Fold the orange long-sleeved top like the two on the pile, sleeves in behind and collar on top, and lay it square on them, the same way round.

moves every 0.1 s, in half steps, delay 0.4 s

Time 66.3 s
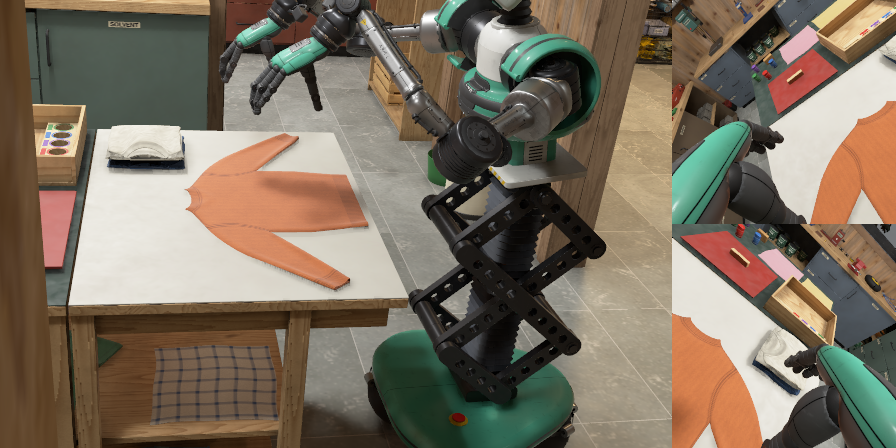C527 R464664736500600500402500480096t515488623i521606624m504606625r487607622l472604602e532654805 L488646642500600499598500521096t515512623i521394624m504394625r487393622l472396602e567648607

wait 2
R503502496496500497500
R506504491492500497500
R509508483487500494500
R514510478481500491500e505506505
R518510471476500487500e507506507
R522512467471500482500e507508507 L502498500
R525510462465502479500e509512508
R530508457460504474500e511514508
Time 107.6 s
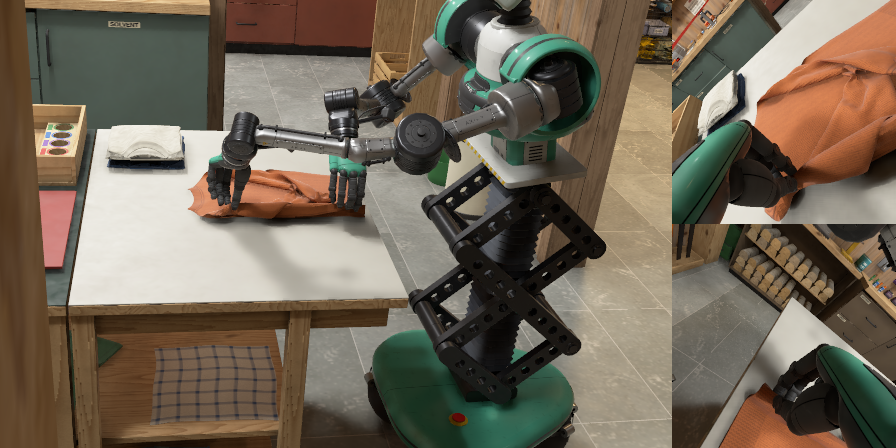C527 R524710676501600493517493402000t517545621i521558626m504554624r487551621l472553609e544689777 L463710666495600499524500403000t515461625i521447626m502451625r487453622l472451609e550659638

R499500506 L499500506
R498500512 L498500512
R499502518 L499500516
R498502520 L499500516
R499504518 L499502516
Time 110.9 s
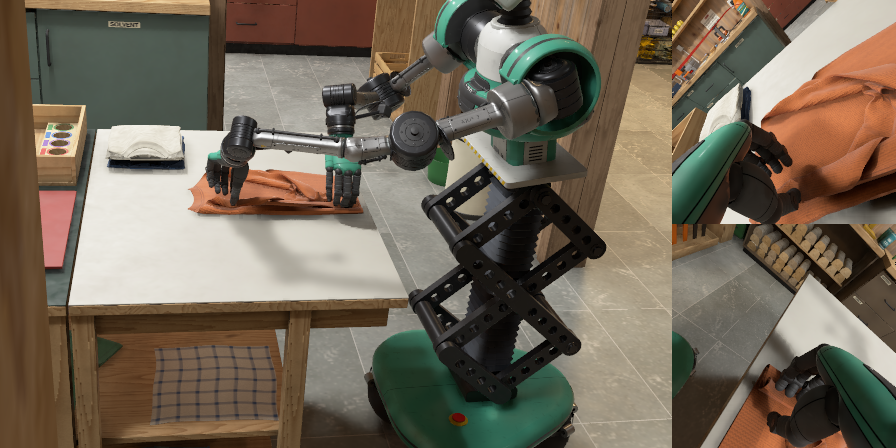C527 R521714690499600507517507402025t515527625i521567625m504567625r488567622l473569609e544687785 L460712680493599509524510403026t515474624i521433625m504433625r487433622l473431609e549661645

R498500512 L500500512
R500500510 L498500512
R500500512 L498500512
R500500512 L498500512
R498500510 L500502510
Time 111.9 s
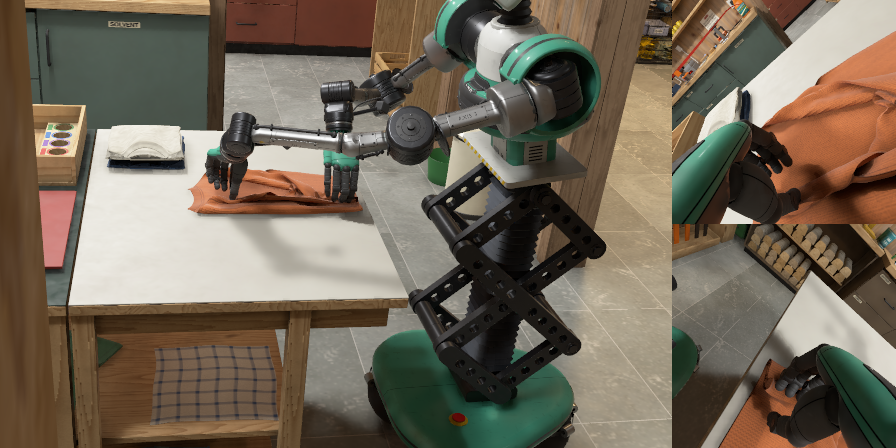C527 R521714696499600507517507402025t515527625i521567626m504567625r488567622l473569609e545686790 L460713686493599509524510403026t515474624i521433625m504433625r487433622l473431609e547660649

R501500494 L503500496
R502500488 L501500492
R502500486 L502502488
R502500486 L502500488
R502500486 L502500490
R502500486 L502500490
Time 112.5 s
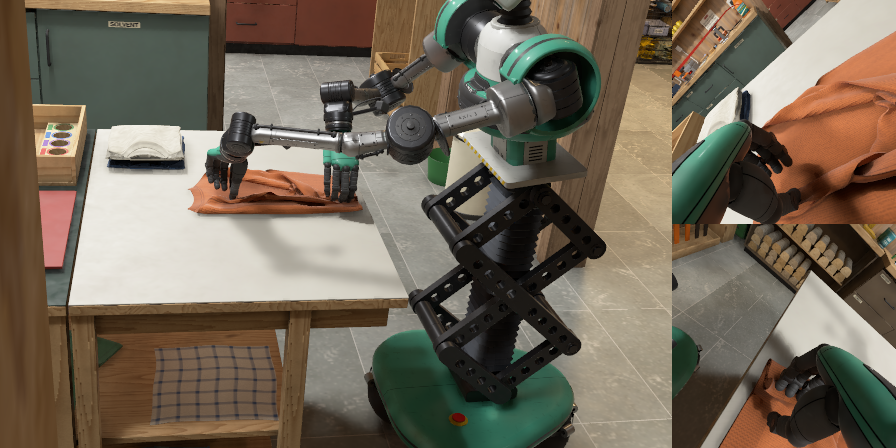C527 R521714696499600507517507402025t515527625i521567626m504567625r488567622l473569609e545686790 L460713686493599509524510403026t515474624i521433625m504433625r487433622l473431609e547660649

R502500486 L502500490
R502500486 L502500488
R502500486 L502498490
R502500486 L502498490
R504498487 L502498490
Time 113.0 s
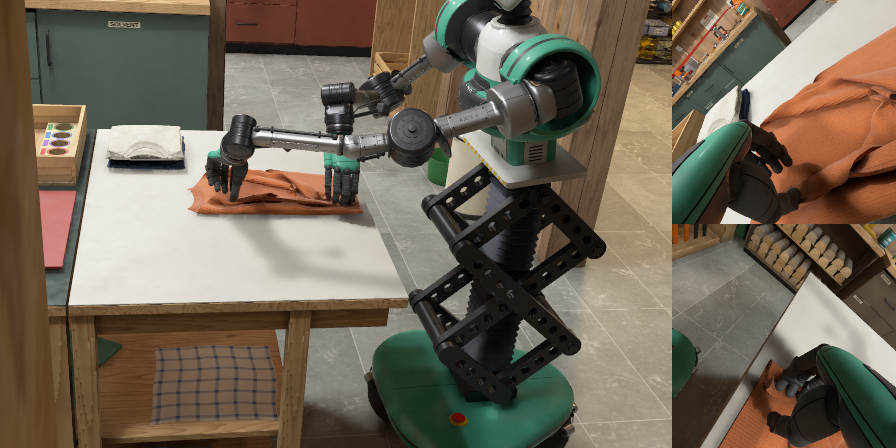C527 R521714692499600507517507402024t515527625i521567625m504567625r488567622l473569609e544687787 L460713683493599509524510403026t515473624i521433625m504433625r487433622l473431609e548660647

R504498487 L502500488
R502500486 L502500488
R502500486 L502500490
R501500492
hold
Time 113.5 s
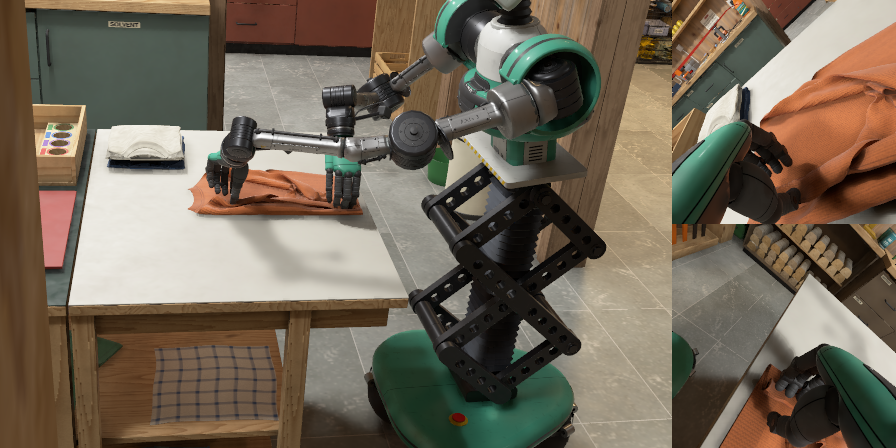C527 R522714689499600507517507402024t515527625i521567625m504566625r488567622l473569609e544687784 L460713681493599509524510403026t515473624i521433625m504433625r487433622l473431609e549661646

hold
L502498500
hold
hold
L500500500
R500496500t500498500i500502500m500503500r500502500l500502500 Lt500498500i500502500m500502500r500503500l500503500
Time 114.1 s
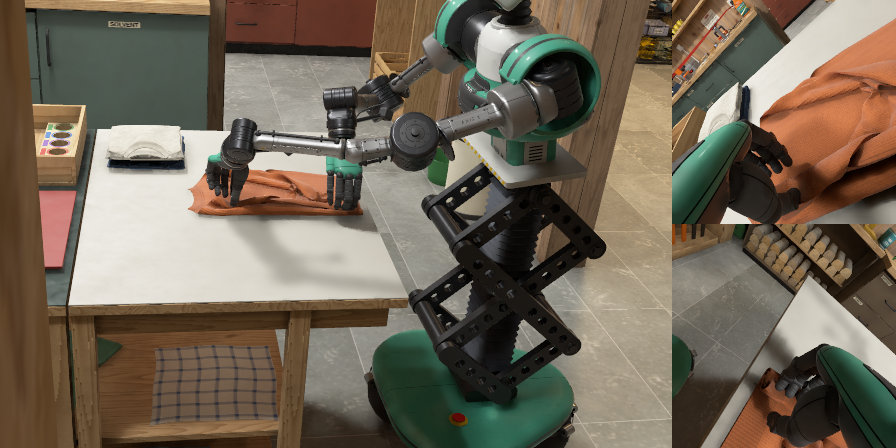C527 R522714686499600507517507402024t515527625i521567625m504566625r488567622l473569609e543687781 L461713679493599509524510403026t515473624i521433625m504433625r487433622l473431609e549661645

R500480500498500500500t500497500i500503500m500504500r500503500l500503500 L500492502t500496500i500504500m500504500r500505500l500505500
R500462502i500503500 L500486500m500504500r500505500l500505500
R498452510496500499500 L502478500496500499500t500497500i500504500m500505500r500505500l500505500
R494450521496502499500 L504476501t500497500i500504500m500505500r500505500l500505500
R485456540496504499500 L504474501496500499500t500497500i500504500m500505500r500505500l500505500
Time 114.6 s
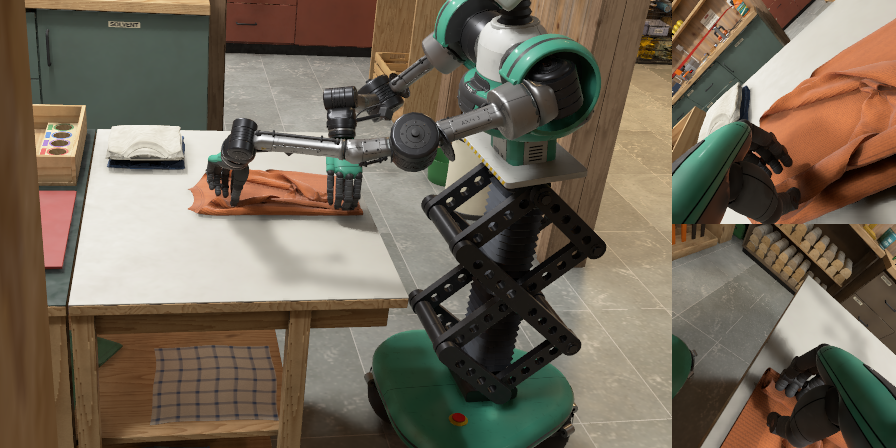C527 R522713686499600507517507402026t515526625i521568625m504568625r488568622l473570609e543687782 L461713679493599509524510403023t515472624i521434625m504434625r487435622l473432609e549661644

R477462561496504499500 L504478501496500499500t500497500i500504500m500505500r500506500l500505500
R469468580498504500500 L508478499496500497500t500497500i500504500m500505500r500506500l500505500
R465470591498504498500 L513480498497500495500t500497500i500504500m500505500r500506500l500505500
R461474593496504497500 L517480495497500495500t500496500i500504500m500505500r500503500l500504500
R459480590496504499500 L521482494497500495500t500496500i500505500e509502473
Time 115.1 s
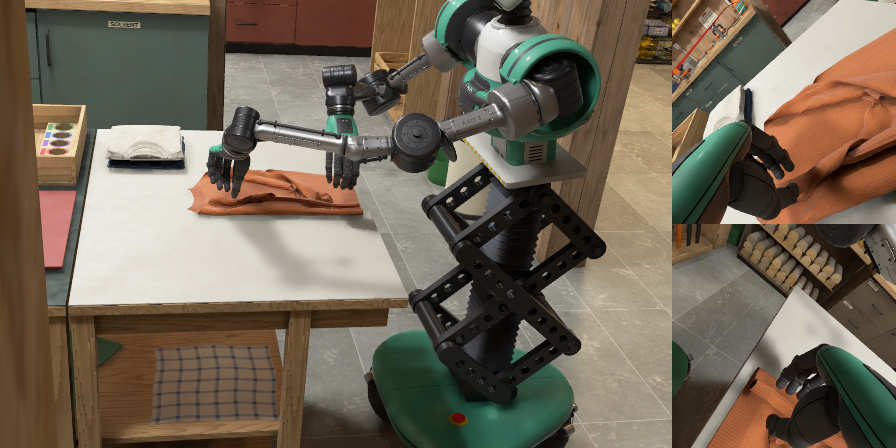C527 R520702692499600503515503401031t515524625i521570625m504570625r488570622l473572609e541685785 L461707678493600506524507403011t515467624i521441625m504442625r487443622l472441609e549661642

R459484578498504500500 L526484492497500495500t500496500i500505500
R458488566498504500500 L528486493497500495500t500496500
R454488555 L528488493t500496500
R446490549500500502500 L528490493499502496500t500498499i500502499m500501499
R439490544497500504500 L525494494499502496500t501488495i499508497m501504498
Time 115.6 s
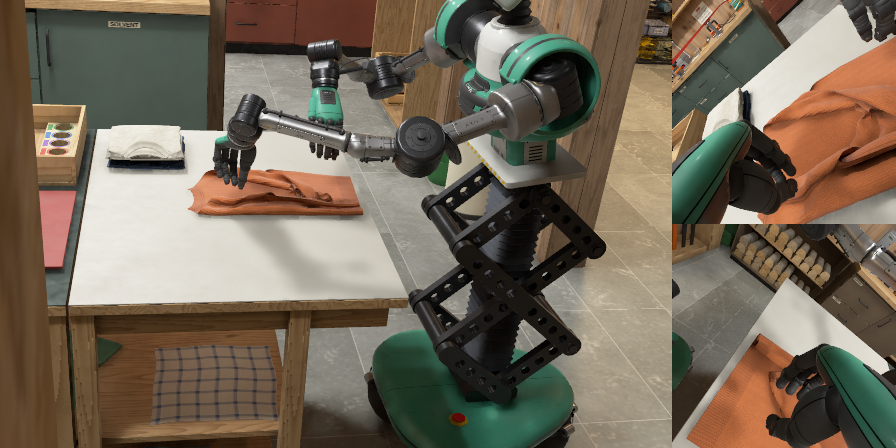C527 R510695715499600500512500401031t515524625i521570625m504570625r488570622l473572609e545680802 L465703677497600503525503403000t515462624i521447625m504449625r487449622l472447609e551661638

R431492542 L525496496t502485494i499510496m501504498
R424494537498500502500 L527498499498502498500t501495499i500504499m500501500
R419492532497500504500 L527498497t501498500i500503499m500500501
R415494529 L527498497500504500500t500499499i500503499
R412494525499500504500 L527498497
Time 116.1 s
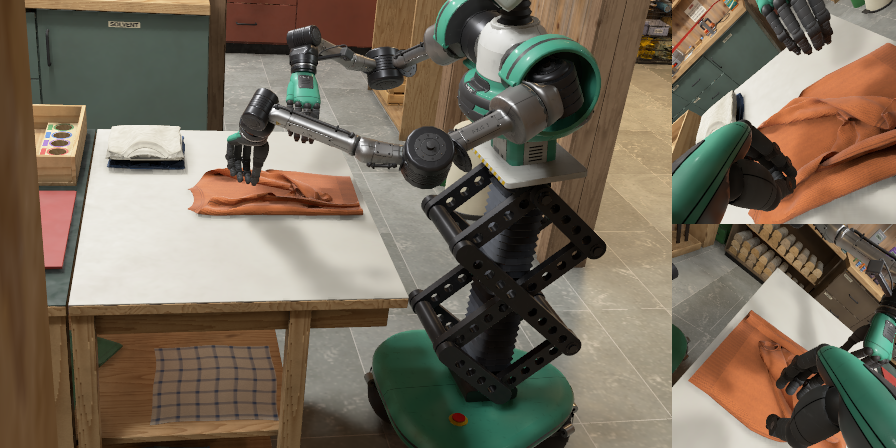C527 R497693728498600497510498401031t515524625i521570625m504570625r488570622l473572609e546676808 L472700676499600500524501403000t515458623i521449625m504451624r487449622l472447609e554663632

R417496520499500504500 L524498500
R426496513497500504500 L520498500500502498500
R441498510 L516498499t501497500
R456498506 L513498498
R475500504
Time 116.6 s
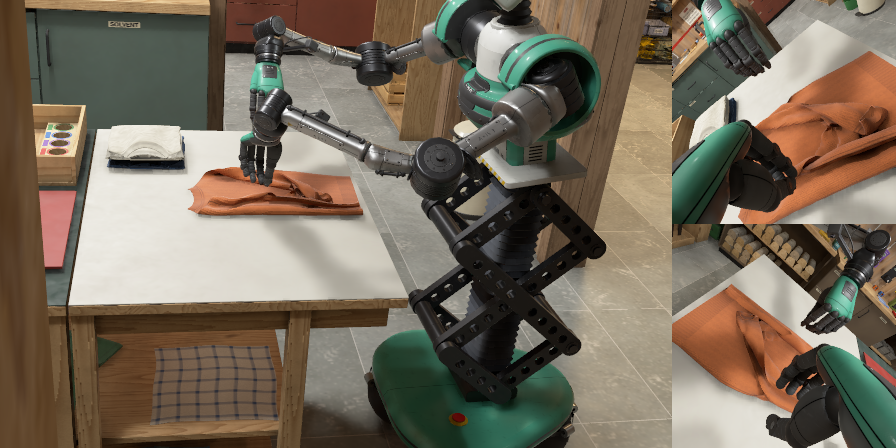C527 R475691736497600495511496401031t515524625i521570625m504570625r488570622l473572609e539672802 L479700675499600500522500402000t515459623i521449626m504451625r487449622l472447609e559667627

hold
L502498502
hold
L502500500
L509500497504502501500t500503500i500496501m499493501r500494500l499494501
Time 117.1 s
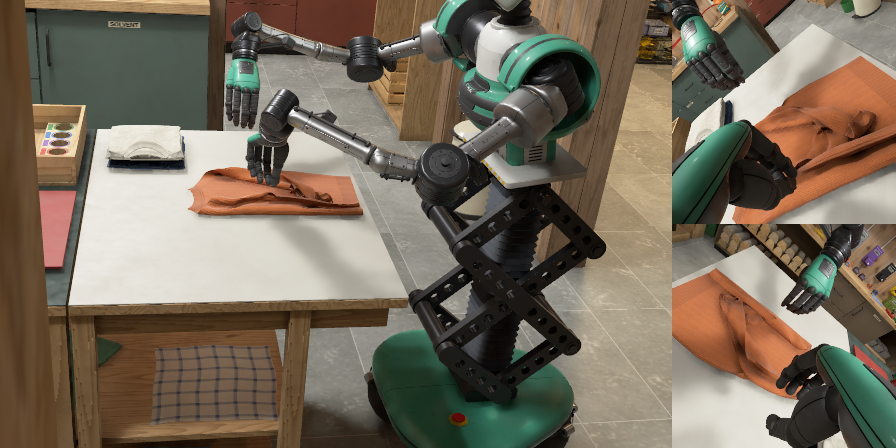C527 R463691738496600494511495401031t515524625i521570625m504570625r488570622l473572609e532667795 L482700675500600500521500402000t515459624i521449626m504451625r487449622l472447609e561668624

L517500495510502502500t500515501i501485501m499482501r500487501l499485501
L523500494516502503500t500520500i500478500m500479500r500476501l500477500
L526502492518500503500t500519500m501486499r501483500
L527504495518500503500i499488499m500489499r501490499l501490499
L525506494518502503500r500496499l501496499
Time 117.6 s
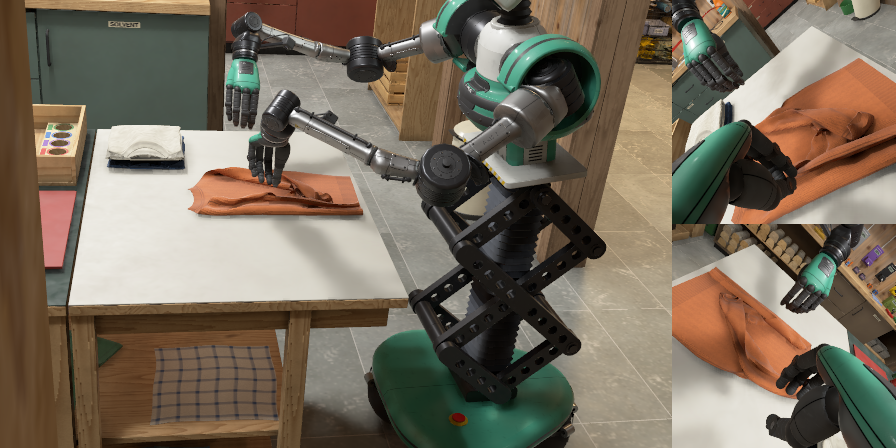C527 R463691738496600494511495401031t515524625i521570625m504570625r488570622l473572609e532667795 L484700675500600502520502402000t515461624i521447626m504447626r487445622l472443610e561668624

L523508496520502504500m500496500
L521508498520502504500
L521510498518502503500
L518510499518502503500
L516512501520502504500
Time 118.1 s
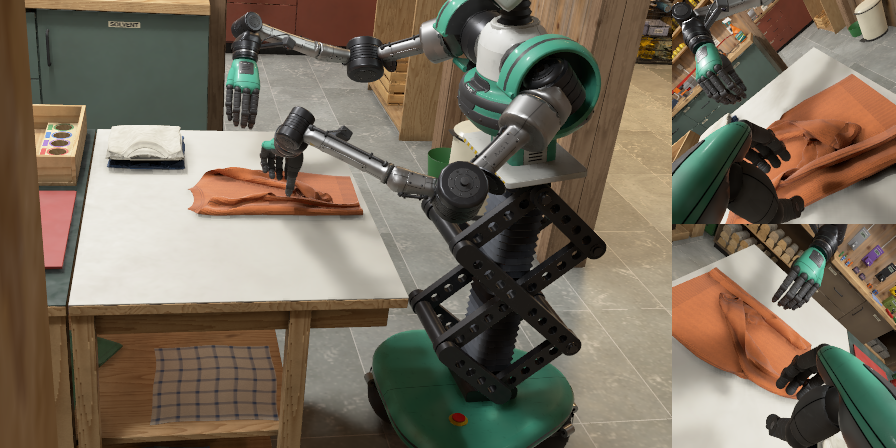C527 R463691738496600494511495401031t515524625i521570625m504570625r488570622l473572609e532667795 L490700674497598517519518403043t515482624i521424625m504424625r488424622l472422609e570674619

L514514501518502501500
L511522504e517510497
L509530508504500501500
L506530511
L504526511
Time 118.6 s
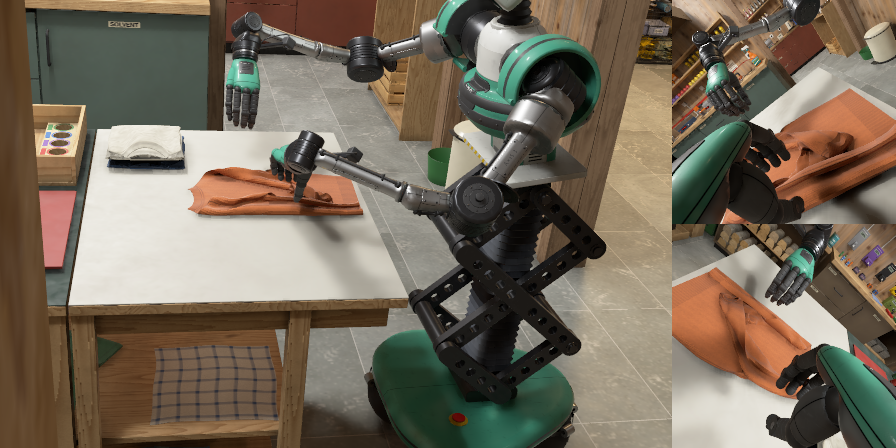C527 R463691738496600494511495401031t515524625i521570625m504570625r488570622l473572609e532667795 L494703675494594534516534408044t515483624i521424625m504424625r487424622l473421609e577680617

L499516514
L499508516
L498500520
L498498524
L495498526
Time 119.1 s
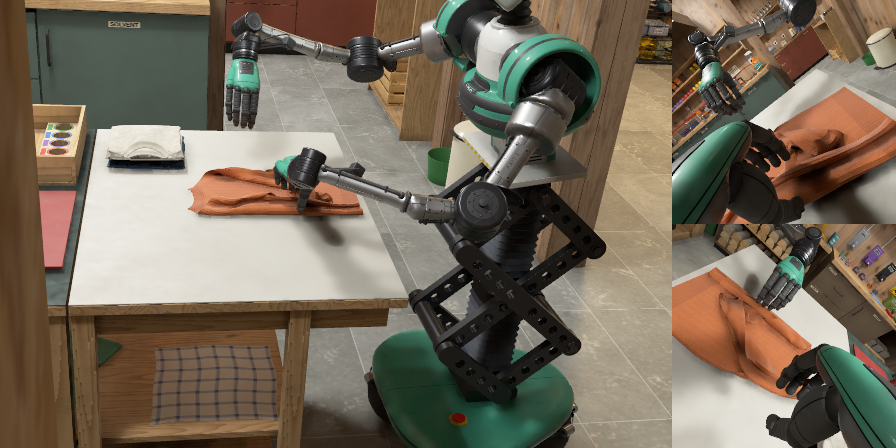C527 R463691738496600494511495401031t515524625i521570625m504570625r488570622l473572609e532667795 L496710677494593537516537409044t515483624i521424625m504424625r487424622l473421609e580683618

L496500524
L496500524
L498498524
L498496524
L496496524
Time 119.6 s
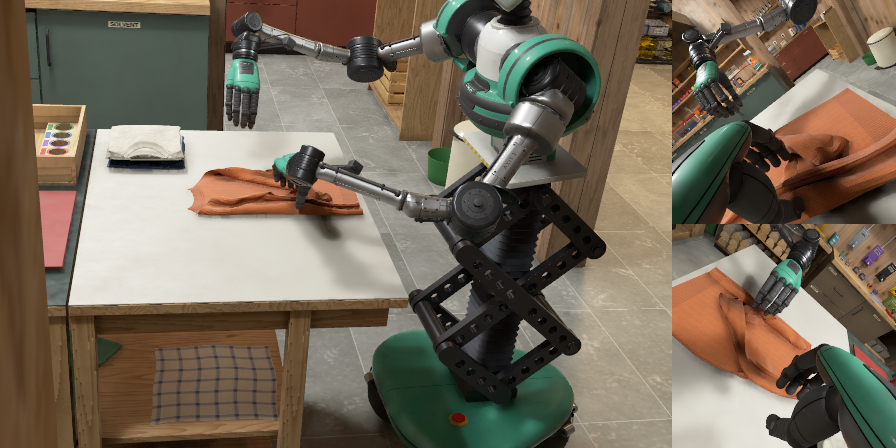C527 R463691738496600494511495401031t515524625i521570625m504570625r488570622l473572609e532667795 L495710683494593537516537409044t515483624i521424625m504424625r487424622l473421609e578683620

L496494522
L496494520
L498496520
L498496520
L499498518
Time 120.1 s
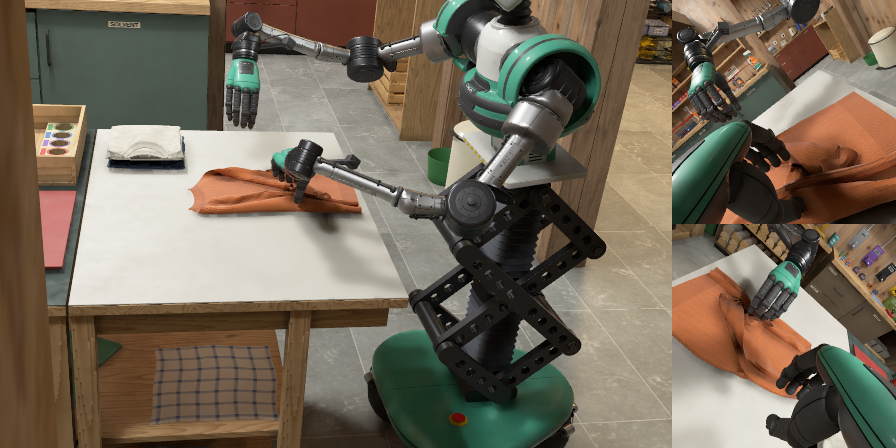C527 R463691738496600494511495401031t515524625i521570625m504570625r488570622l473572609e532667795 L494710689494593537516537409044t515483624i521424625m504424625r487424622l473421609e576684623

L498498514
L499500508
hold
hold
hold
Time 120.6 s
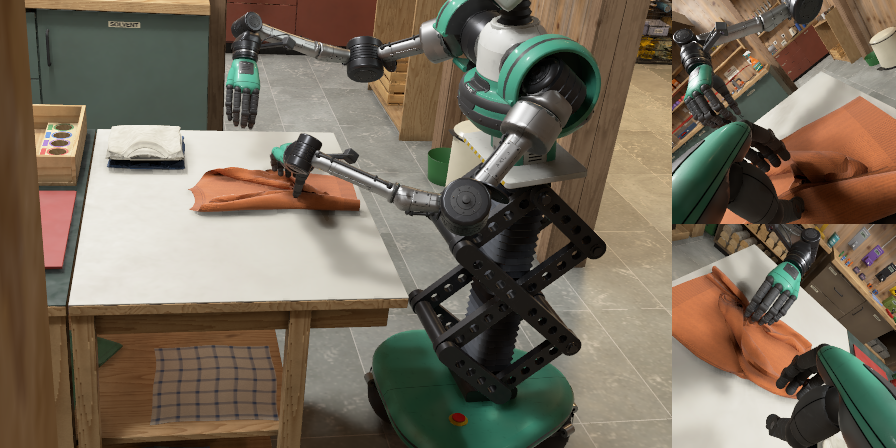C527 R463691738496600494511495401031t515524625i521570625m504570625r488570622l473572609e532667795 L493709694494593537516537409044t515483624i521424625m504424625r487424622l473421609e574684625

Lt501499500
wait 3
L501502496
L501504492
L502504486
L503502484
L503502482
L506500481
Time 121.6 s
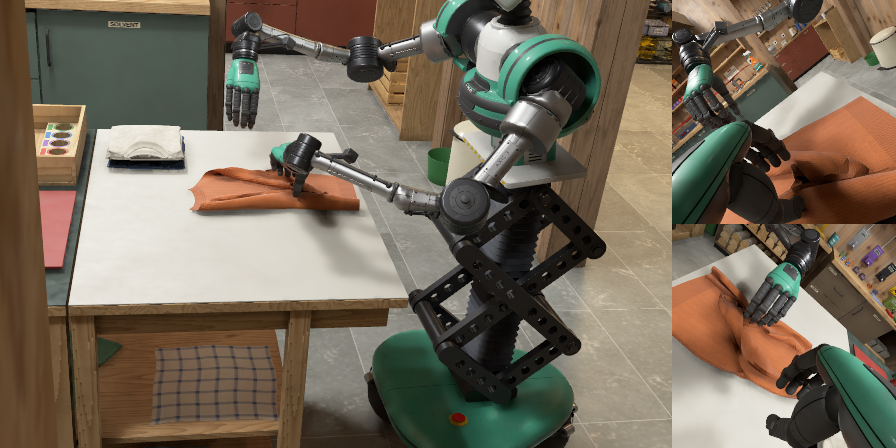C527 R463691738496600494511495401031t515524625i521570625m504570625r488570622l473572609e532667795 L493709694493593537516537409044t515482624i521424625m504424625r487424622l473421609e574684626

L504500478
L504502476
L504504476
L504502476
L504500476
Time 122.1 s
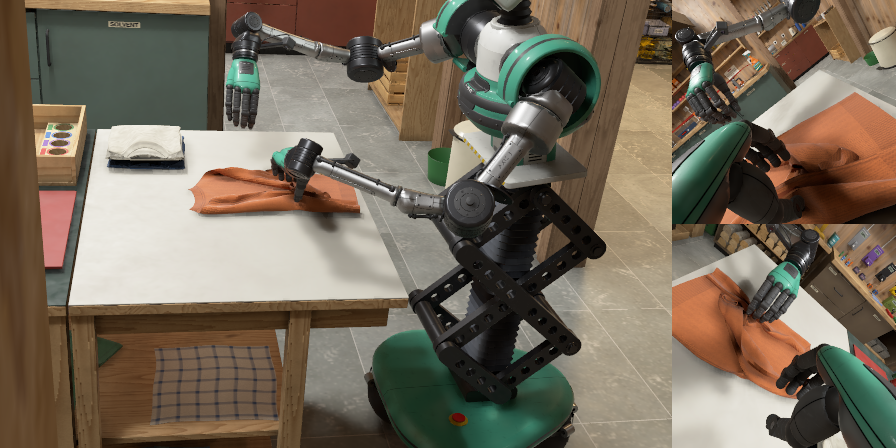C527 R463691738496600494511495401031t515524625i521570625m504570625r488570622l473572609e532667795 L494710689493593537516537409043t515482624i521424625m504424625r487424622l473421609e576684624

L504502476t499500500
L504502478
L504502480
L503502482
L503502484
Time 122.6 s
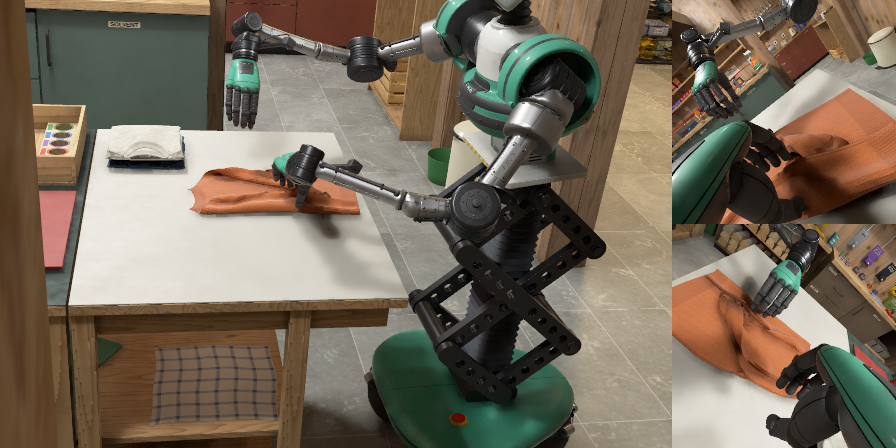C527 R463691738496600494511495401031t515524625i521570625m504570625r488570622l473572609e532667795 L495711683493593537516537409043t515482624i521424625m504424625r487424622l473421609e578684621

L502502486
L502502490
hold
hold
L500498500
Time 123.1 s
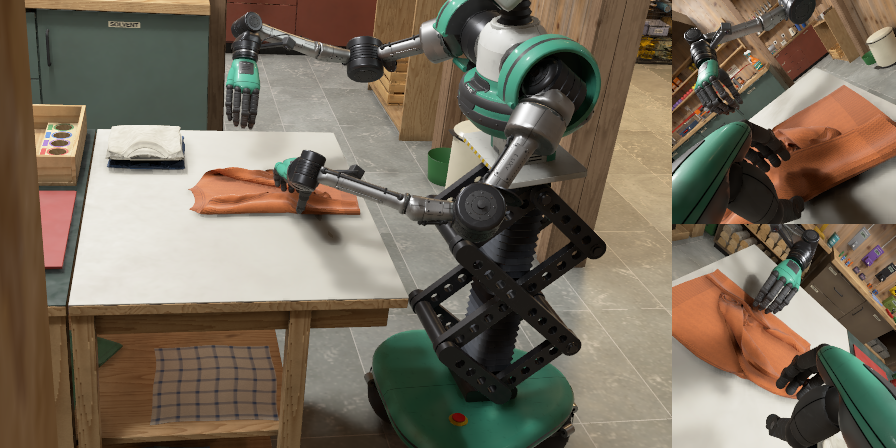C527 R463691738496600494511495401031t515524625i521570625m504570625r488570622l473572609e532667795 L496711678493593537516537409043t515482624i521424625m504424625r487424622l473421609e580684619

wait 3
L501484494496500499500t500494500i500506500m500505500r500506500l500506500
L502468488494500499500t500489500i500511500m500511500r500511500l500511500
L504454491490500498500t501495500i500502500m500501500r500506500l500506500e491474480
L504454499486500498500t501485496i500507498m500503499r500505500l500505500
L507456516484500497500t500497500i500504500m500504500
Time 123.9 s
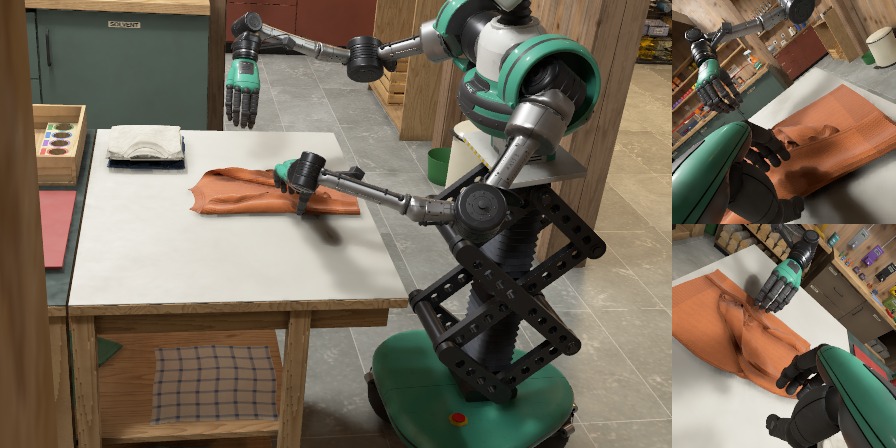C527 R463691738496600494511495401031t515524625i521570625m504570625r488570622l473572609e532667795 L496711677494593537516537409043t515482624i521424625m504424625r487424622l473422609e580684619

L514464537486500498500t500494499i500505500m500503500
L520470557486500498500t501486496i500509498m500505499
L524474569486500498500t500503501i501500500m500499500
L525480574486500498500t500497499i500503499m500502499
L525486574486500498500t499510503i500495502m500500501
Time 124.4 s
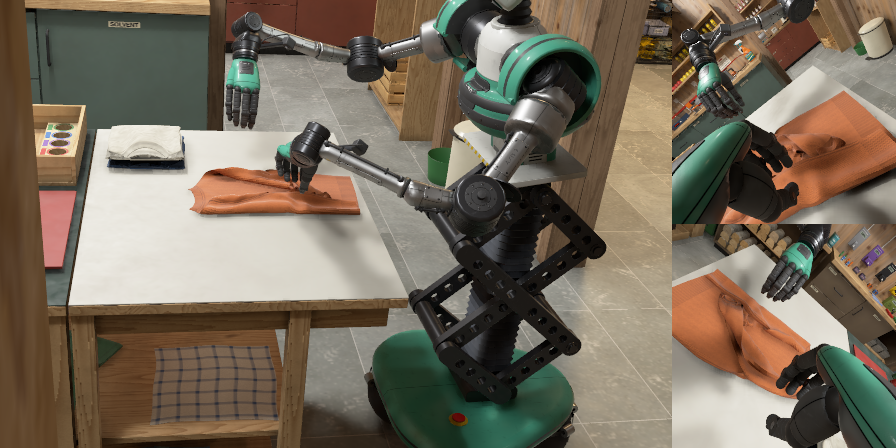C527 R463691738496600494511495401031t515524625i521570625m504570625r488570622l473572609e532667795 L498701678495596526517527405020t515468623i521435625m504433625r487434622l472432609e578678616

L524494571488502498500i500497501
L522498569488502498500
L520500569490500498500
L520502569490500498500
L520504569490500498500
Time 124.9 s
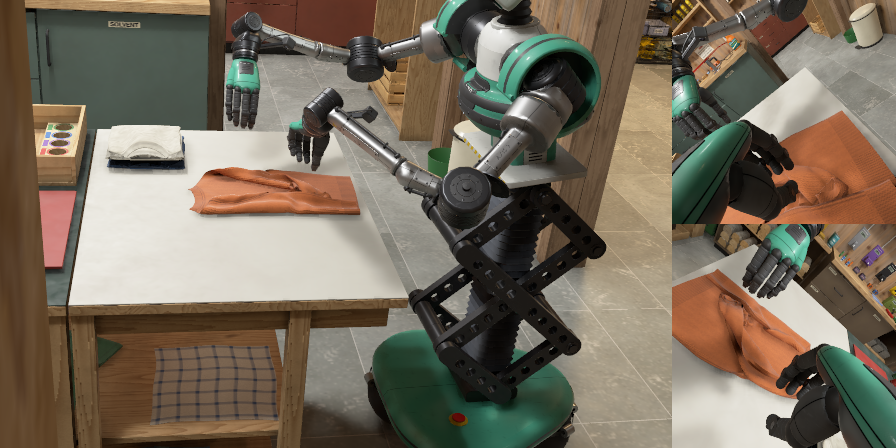C527 R463691738496600494511495401031t515524625i521570625m504570625r488570622l473572609e532667795 L503696695498599514517514403016t515467624i521437625m504435625r487434622l472432609e572677619

L520504567490500498500
L517506562490500500500
L514510555490500500500
L512518547494500499500
L510524536
